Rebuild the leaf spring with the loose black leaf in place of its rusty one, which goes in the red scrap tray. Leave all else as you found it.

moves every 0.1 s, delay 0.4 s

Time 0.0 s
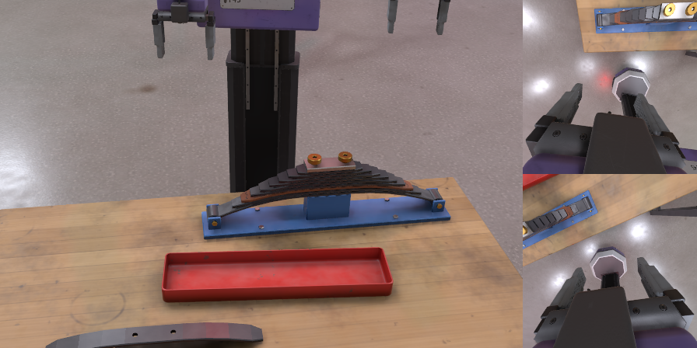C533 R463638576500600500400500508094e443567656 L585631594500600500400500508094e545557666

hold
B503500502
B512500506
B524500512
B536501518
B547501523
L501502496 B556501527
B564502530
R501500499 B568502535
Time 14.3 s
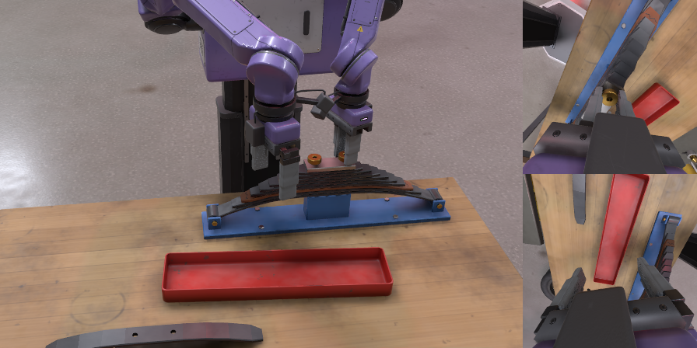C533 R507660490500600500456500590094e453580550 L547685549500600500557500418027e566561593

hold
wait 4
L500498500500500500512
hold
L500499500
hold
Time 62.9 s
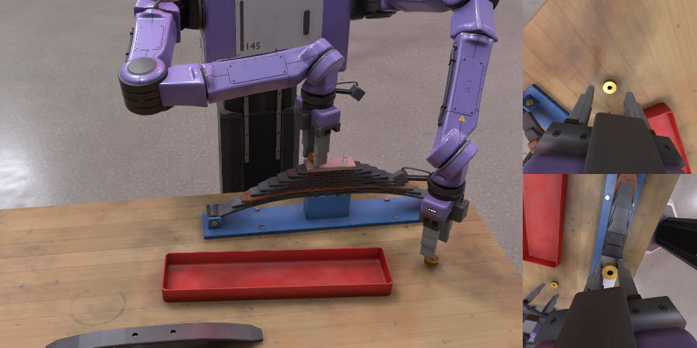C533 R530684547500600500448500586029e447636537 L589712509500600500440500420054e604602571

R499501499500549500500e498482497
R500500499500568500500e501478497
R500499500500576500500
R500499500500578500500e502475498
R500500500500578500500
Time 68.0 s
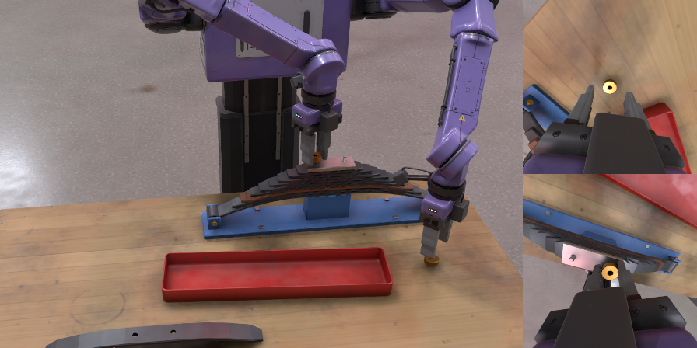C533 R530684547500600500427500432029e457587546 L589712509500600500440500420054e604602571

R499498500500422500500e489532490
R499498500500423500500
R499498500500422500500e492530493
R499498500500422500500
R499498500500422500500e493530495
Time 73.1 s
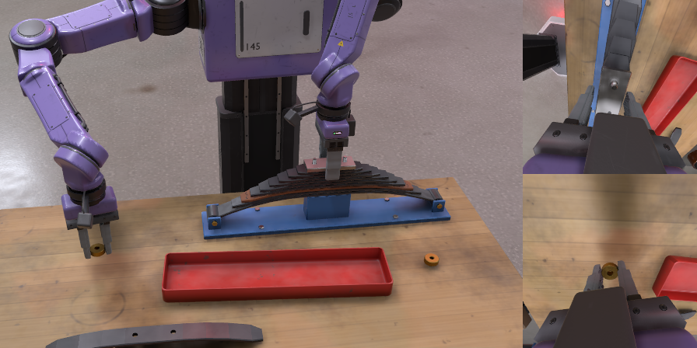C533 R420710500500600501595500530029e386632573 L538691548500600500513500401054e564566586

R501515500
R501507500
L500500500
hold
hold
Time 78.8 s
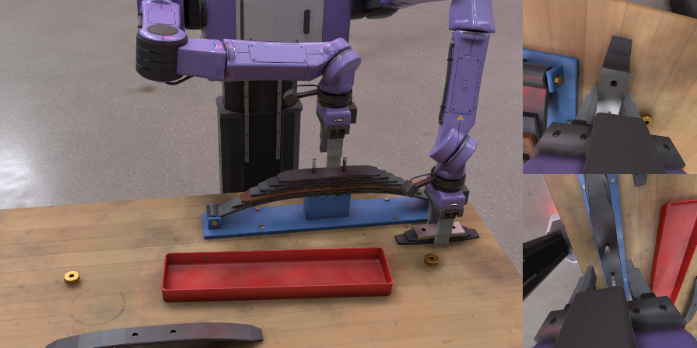C533 R538686548500600500513500401054e456619536 L597722531500600500513500401040e602594573

hold
hold
hold
hold
R500500500500500500460 L500501501500500500514
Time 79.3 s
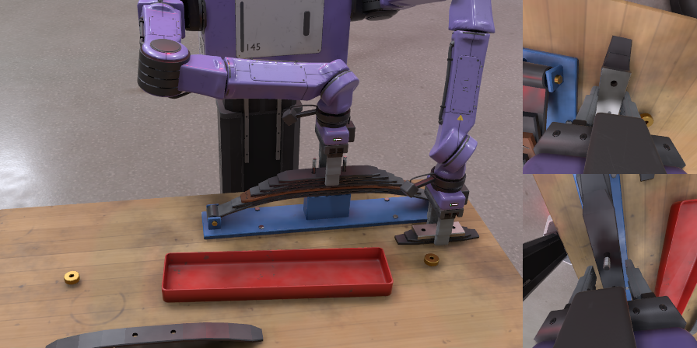C533 R538695549500600500514500401054e456627536 L596722530500600500513500401040e603595573

R500500500500500500460
R500500501500500500460
hold
R500498501 L500497500
R500493500500501500500 L499492500
R500489500 L499483500
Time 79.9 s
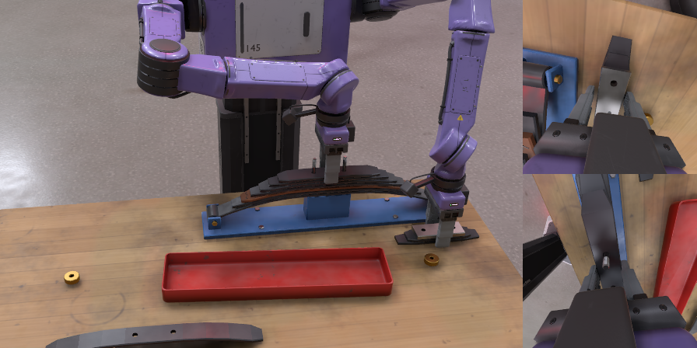C533 R538695548500600500513500401039e456627536 L596722530500600500513500401054e603595573

R500484499 L499475501
R500484500500500500500 L500471502
R500485501 L500474501
R500490501 L500482501
hold
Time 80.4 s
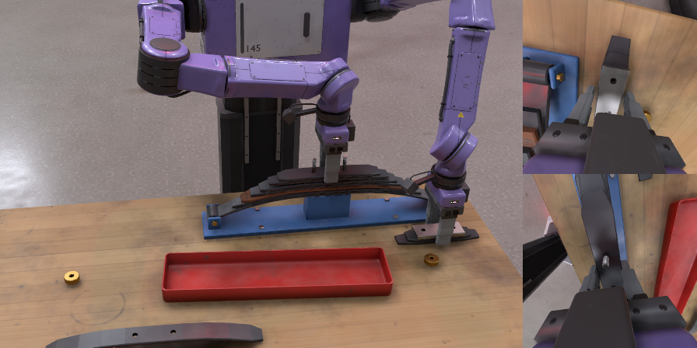C533 R538694548500600500512500401040e456626536 L596719530500600500513500401054e602593574

hold
L499499501
hold
hold
hold
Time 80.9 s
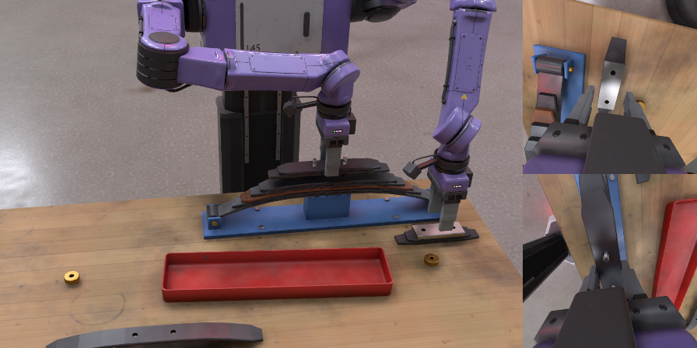C533 R538690548500600500513500401040e456623536 L596711530500600500513500401054e603587578

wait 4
R499490501
R499482501e499494500 L500498501
R500469500 L500492501
R499461500 L499484502
R495457499500502500500 L495469502e503480515
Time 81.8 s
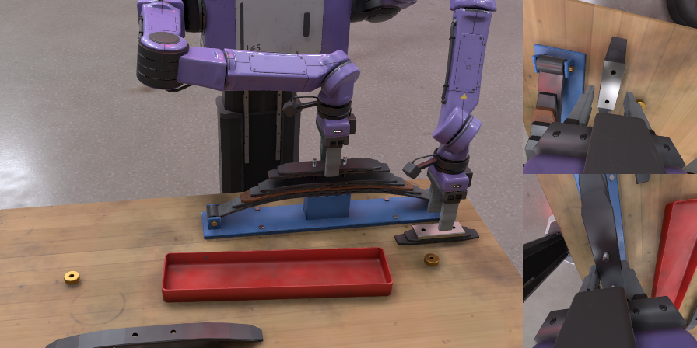C533 R538690548500600500513500401040e456623536 L596711530500600500513500401054e603587578

R489459498500507500500 L489457504
R476473494500515500500e475482501 L475451508
R463489490500524500500 L461453513
R449505486500532500500 L446461517
R441514483500537500500e443498507 L437468519
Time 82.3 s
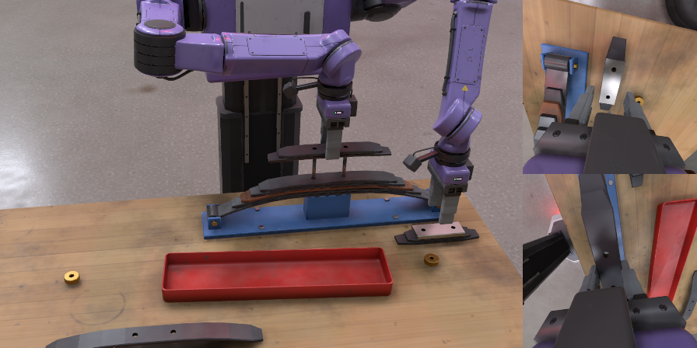C533 R538678548500600500512500401040e455617536 L596705531500600500513500401054e603584580

R437519483500540500500e440504510 L433474522
R436520483500541500500 L432476523e465479512
R437520483500541501500 L432476523e465480511
R437521483500541501500 L432477522e466484513
R437520483500540501500 L435479521e467487512
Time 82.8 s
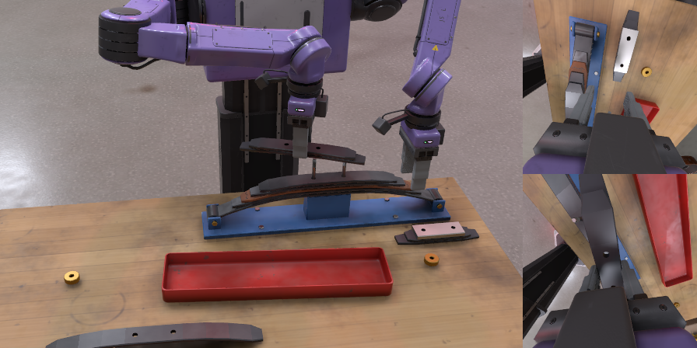C533 R520677543500600500472500404040e440612537 L577688536500600500513500401054e594570588

R436520482500541500500 L440483520
R436520483500540500500 L452497516
R437520483500541500500 L466512511
R438520483500540501500 L481528506
R438520482500541501500 L492536502
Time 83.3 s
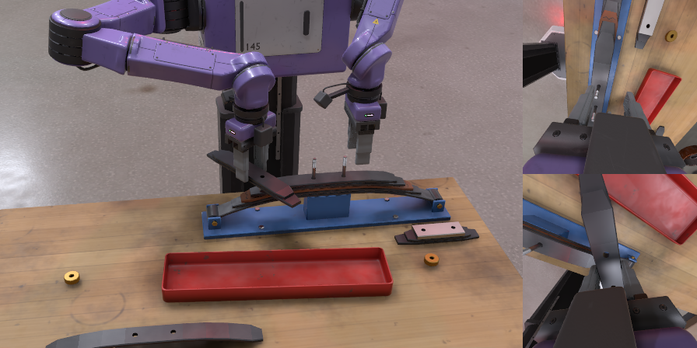C533 R494687535500600500423500436040e415615545 L550678545501600500513500401054e579561593

R438520482501541501500e468512536 L498541501
R438520482500540500500 L500540501
R443523484500537500500 L501535501
R451526487500531500500 L500527501
R466532491500522500500 L501516501
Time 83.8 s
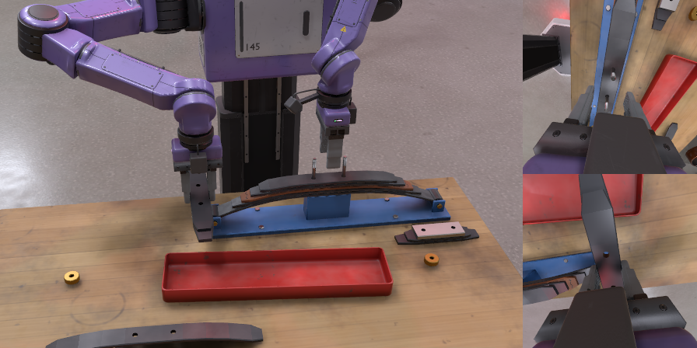C533 R468697527500600500400500491040e396618559 L538686548501600500513500401054e568563590

R481536495500512501500
R493534499
R499529501
R501520501
R502512501
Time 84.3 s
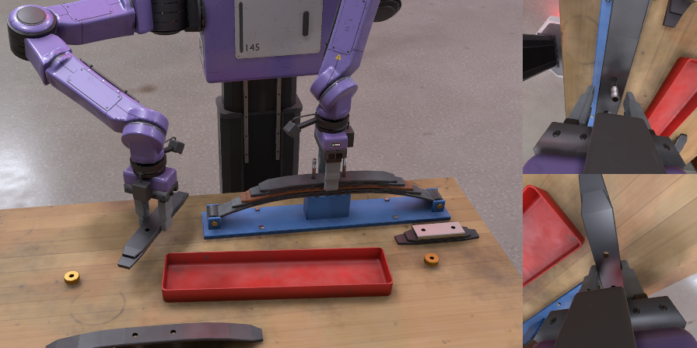C533 R447709521501600500407500537040e387623571 L538698548500600500513500401054e563570582

R502504501
R501500501500500500500
R501498501
hold
hold
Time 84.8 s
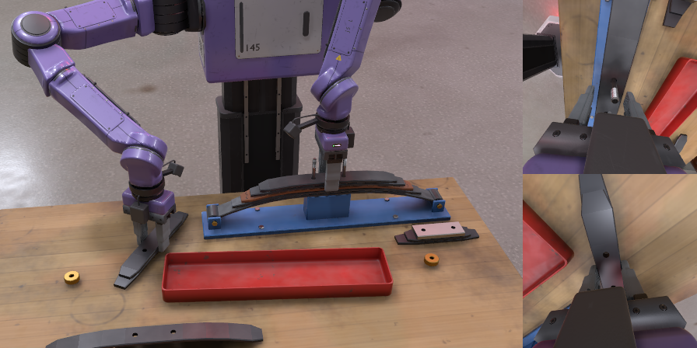C533 R446720521500600500408500539040e389625568 L538698548500600500513500401054e562570582

R501501501500500500514 L500500500500500500460
L500500500500500500460
L500500500500500500460
L500500501500500500490
R499497500 L500498501500500500490
R500492500 L500495500500500500490e506497501
R500483500e495499508 L500489500
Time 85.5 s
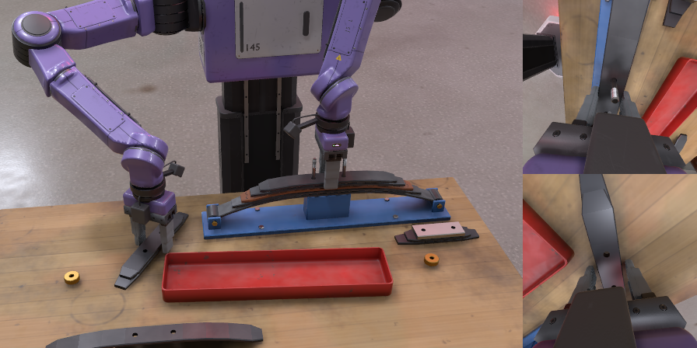C533 R446721521500600500408500539054e389626567 L538698548500600500513500401040e562570582

R500475501 L500480500
R500472502 L500474500
R500474502 L500476501
R500482501 L500479501
L500485500
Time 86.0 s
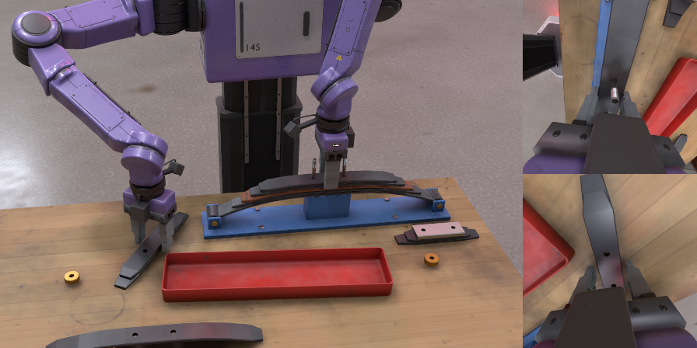C533 R446719520500600500408500539054e389625568 L538698548500600500513500401040e563570582

L500490500
hold
hold
hold
R500499501
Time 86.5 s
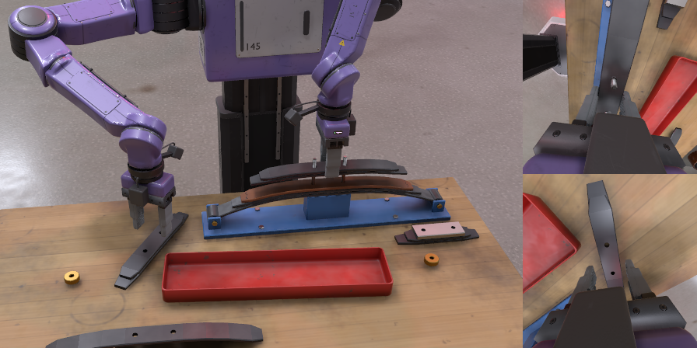C533 R446710521500600500408500539054e387624571 L539690548500600500513500401040e566566586

hold
R500498501
hold
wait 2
R500493502 L499489501
R500484502 L499482501
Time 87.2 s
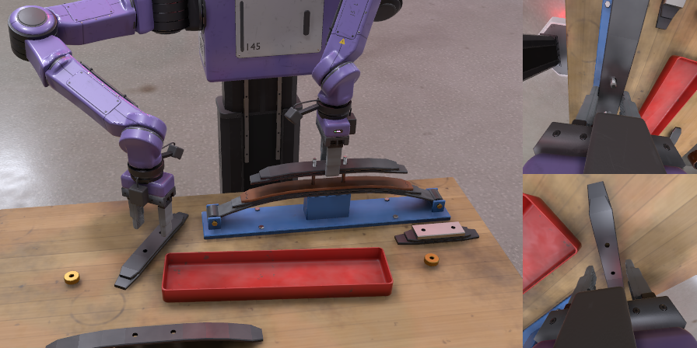C533 R446710521500600500408500539054e387624571 L539690548500600500513500401040e566566586

R504468502500498500500 L499470501
R511456504500493500500 L500461501
R526454509500483500500 L503454498e521485523
R541460513500473500500 L508453492e524487522
R556470517500464500500 L519459480e527494513
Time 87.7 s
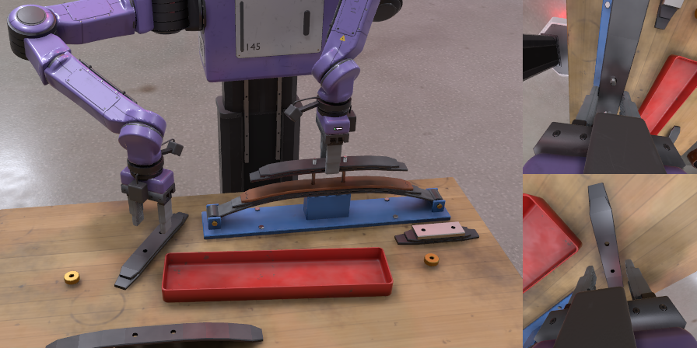C533 R446707521500600500408500539054e386623572 L538688548500600500513500401040e567565587

R564479519500458500500 L530467468e527501504
R569483521500455500500 L540476457e528508494
R571485521501454500500 L545482451
R572485522501454500500e549491455 L548485449
R571485522500453499500e552493459 L549486449
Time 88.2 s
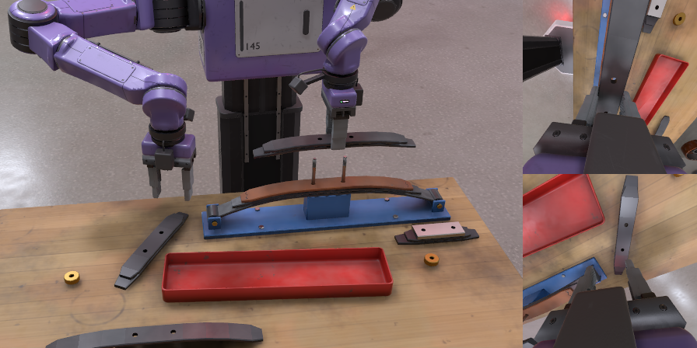C533 R460690525500600500400500508054e388619569 L542671545501600500513500401040e574559596

R571486523500453499500e557496462 L549485449
R570486522500453499500e561497466 L548485449
R571485522500454499500e565498470 L547485449
R571485522500454499500e566498476 L545487451
R571485522500454499500e568501481 L538494459
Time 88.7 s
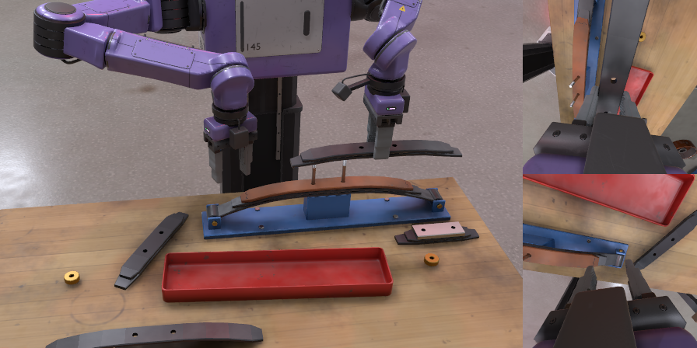C533 R490684534499600500417499445054e406614550 L561666525500600501512501401040e585564591

R569486522500454499500e567505486 L529503469
R564488520500458499500e562508491 L517509482
R555495518500464499500e556509496 L507511491
R539509512500474499500e539517498 L500507498
R524523508500484499500 L497501500
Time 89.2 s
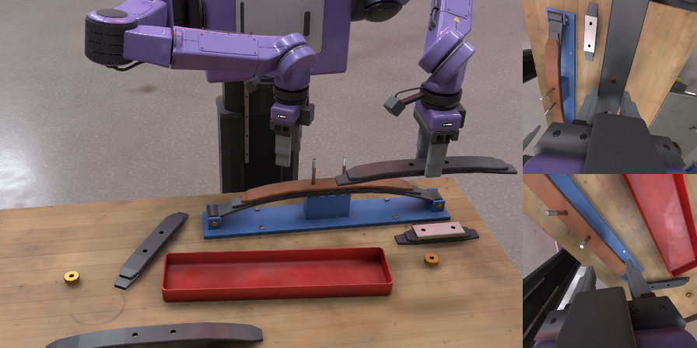C533 R519678542499600500469500405054e433613539 L579663505500600501513501401040e592574582

R511534504
R503540502e505526500 Le499499500
R500542501e501526500
R499541501e502528501
R499535501
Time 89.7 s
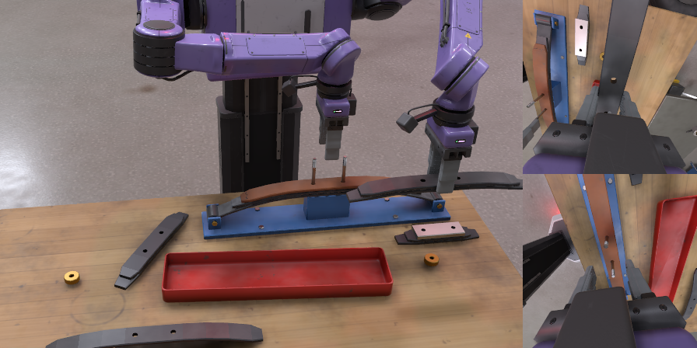C533 R538680548499600500512500401054e454617536 L583668501500600500513500401040e593579577

R499526501
R499516501
L499495502
hold
hold
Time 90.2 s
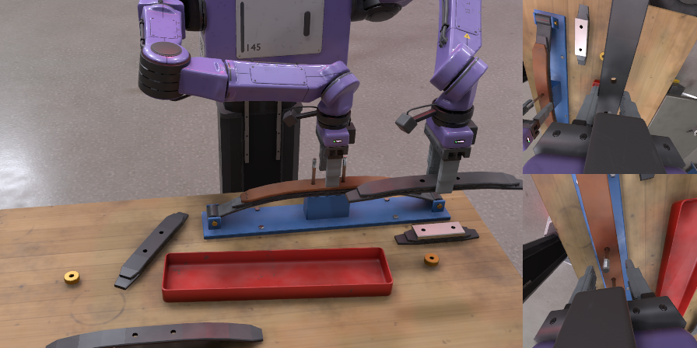C533 R539697548500600500512500401054e456628537 L583668501500600500513500401040e593580578

hold
hold
R499499501500499500500
R498499502 L499494502
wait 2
R499499501 L499494502
hold
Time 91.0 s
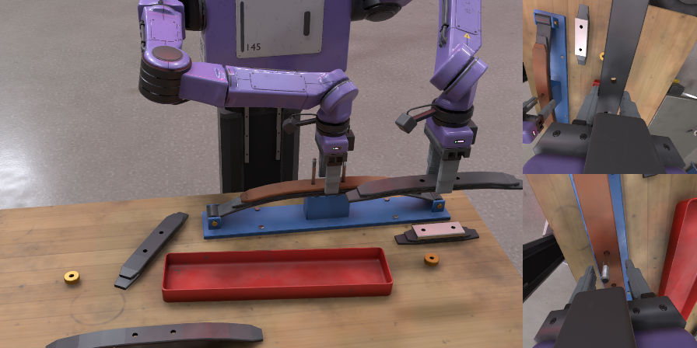C533 R538700548500600500513500401054e456630537 L583668501500600500513500401040e593580578

hold
R500499500
hold
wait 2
R500500501500501500460
R500500501500501500460
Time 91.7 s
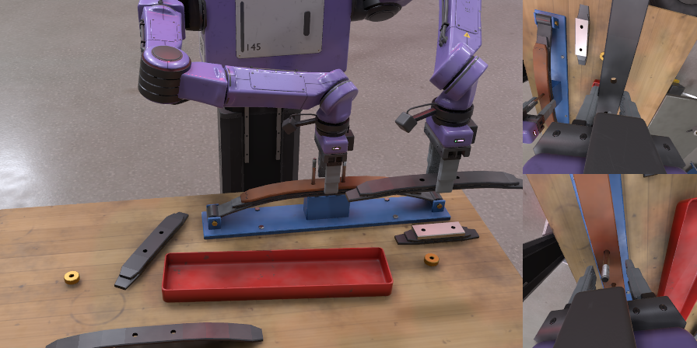C533 R538700548500600500513500401054e456630537 L583668501500600500513500401040e593579578

R499500501500501500460
R499499501499500500490
R499499501499500500490
R499494501499500500490
R499487501e500496500
R499477501
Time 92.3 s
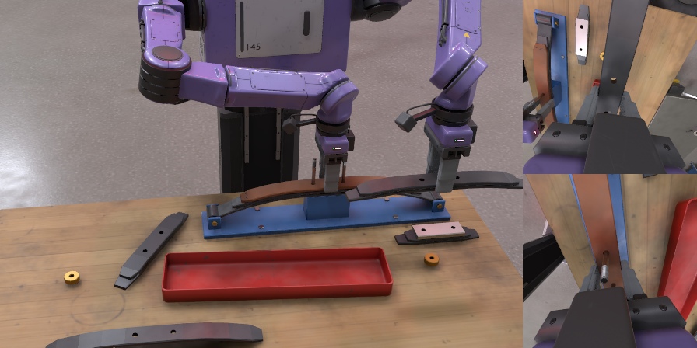C533 R538700548500600500513500401040e457630537 L583668501500600500513500401040e593579578

R500469502 L498494502
R500467502
R500471502
R500480502
hold
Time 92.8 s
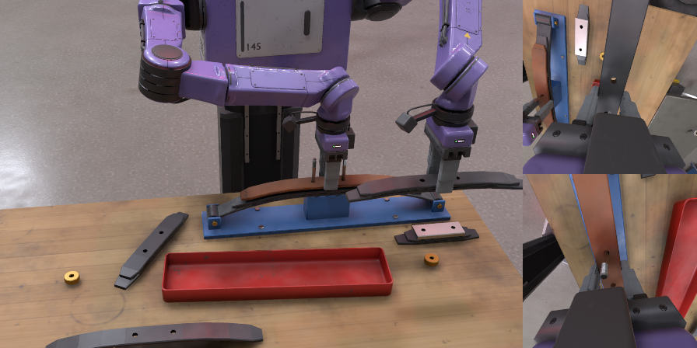C533 R538698548499600500513500401040e456629537 L583668501500600500513500401040e593579578

R499495502
hold
hold
R498491502
R498483502e498496500
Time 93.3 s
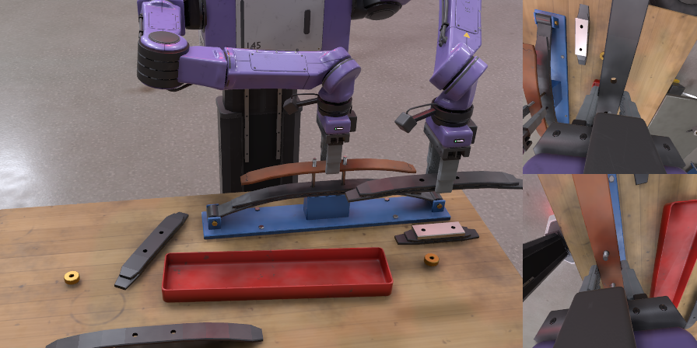C533 R539689548500600500513500401040e456622536 L583668501500600500513500401040e593579577

R498471501e496488500
R498463500
R497460496500501499500
R493465491
R486480479
R480497468500501500500e480505499
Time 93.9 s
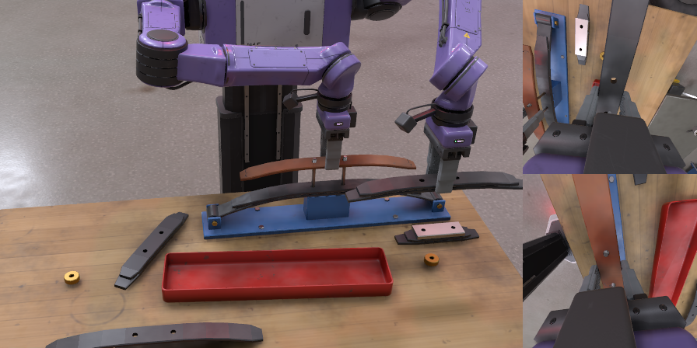C533 R538685548499600500513500401040e456621536 L583668501500600500513500401040e593579578

R474512456500502500500e474516499
R471521450500503500500e474522499 Le501499500
R469525447500504500500e474521500
R468525447499504500500e478520501
R468526448e480520503
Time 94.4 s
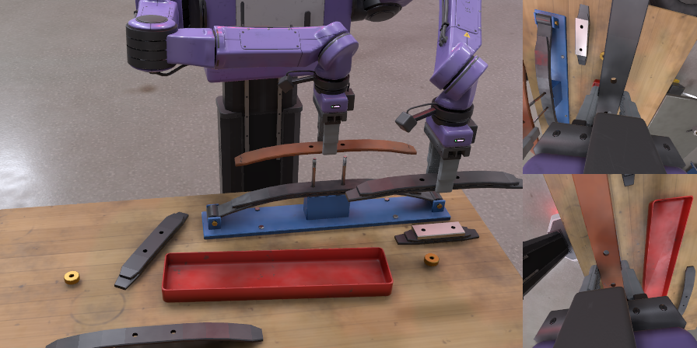C533 R535675542500600500512500401040e451615536 L583668501500600500513500401040e593579578

R468526447499503500500e483520503
R468525446499503500500e488519503
R469528448499504501500
R473529456
R479531466
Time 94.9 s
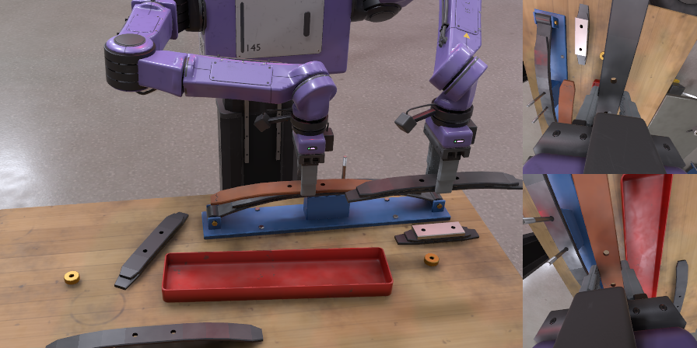C533 R523686520500600501508501400040e440625537 L582668501500600500513500401040e593580578

R487527480499501500500
R494520491
R499510499
hold
hold
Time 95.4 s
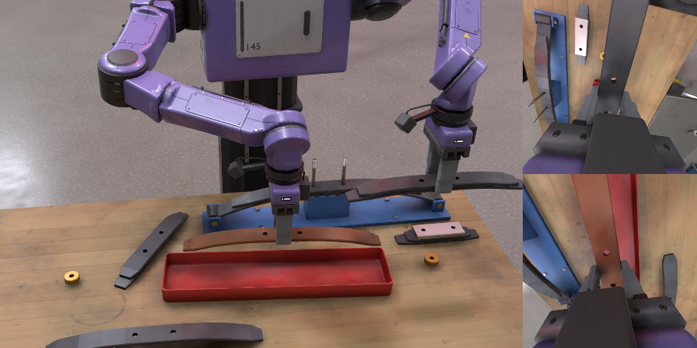C533 R511699499500600501505501400040e437633538 L582668501500600500513500401040e593579578

hold
hold
hold
hold
R500495503
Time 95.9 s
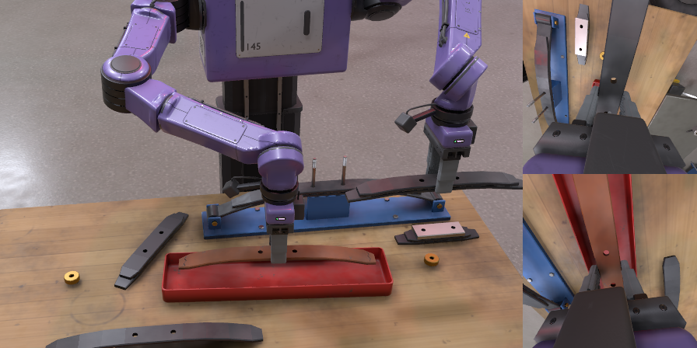C533 R510705496500600500504500400040e438635538 L583668501500600500513500401040e593579578

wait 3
R499504501e501507501
R499512501
R498521502500499500500
R499524501
R499521502
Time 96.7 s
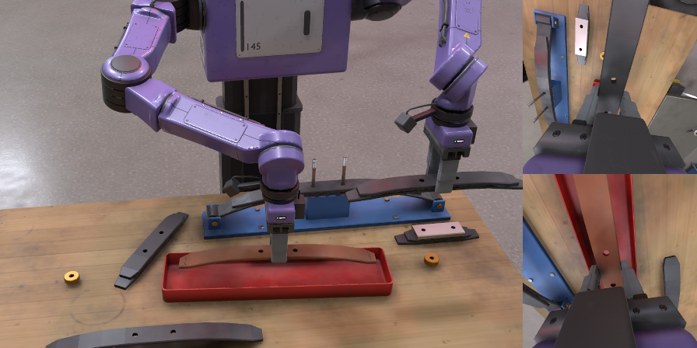C533 R510705497500600500504500400040e438635538 L582668501500600500513500401040e593579578

R499513501
R499505502
hold
hold
hold
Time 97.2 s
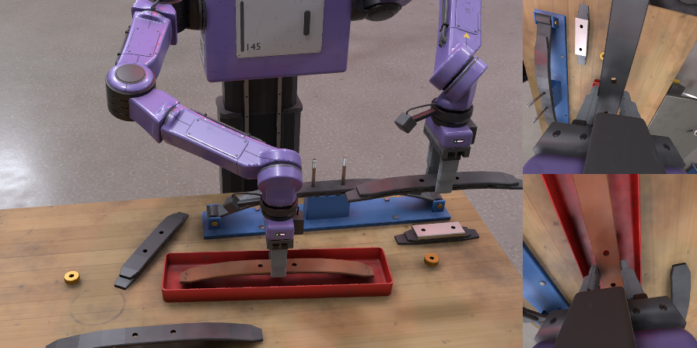C533 R510715496500600500505500400040e439640539 L582668501500600500513500401040e593579578

R500499502500500500514
hold
hold
hold
R499499501
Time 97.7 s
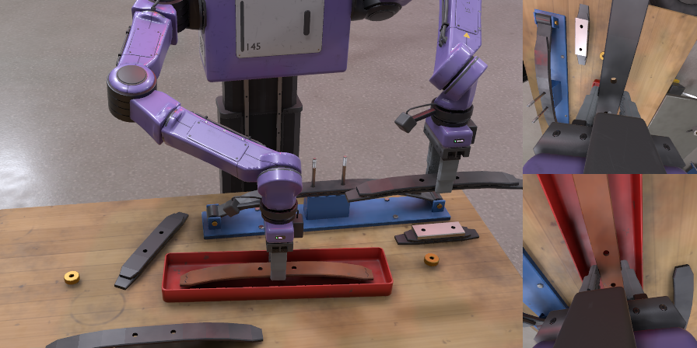C533 R510716496500600500505500400040e440641539 L582668501500600500513500401040e593579578

R499494501
R498486501
R495474500e491490499
R489466498e485487500
R475467492e479488501
R461475486500499500500e472489504
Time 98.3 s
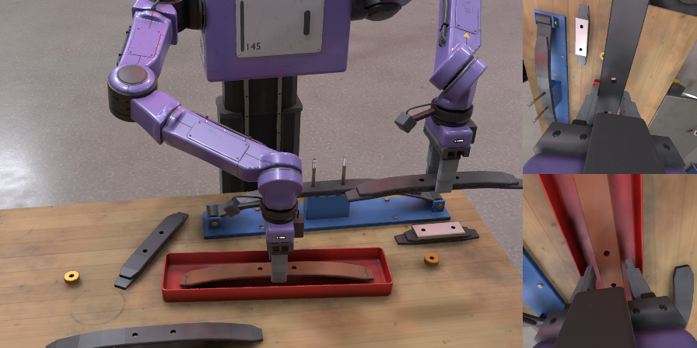C533 R510716496500600500505500400054e440640539 L582668501500600500513500401040e593579578

R447485481e467493507
R440491478500498500500e466497509
R436495476
R435496476500498500500
R435496476
